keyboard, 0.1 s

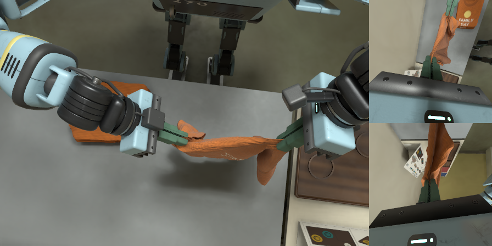R -5 714 51, 73 64 -23, 7 26 96, 3. L 168 592 37, -36 87 -33, 12 40 91, 3. Base. Camera 2002, 0 99 11, 100 0 0

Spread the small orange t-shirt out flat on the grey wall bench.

R> d2 f3 l1 x2 L> a3 r4 l1 x3
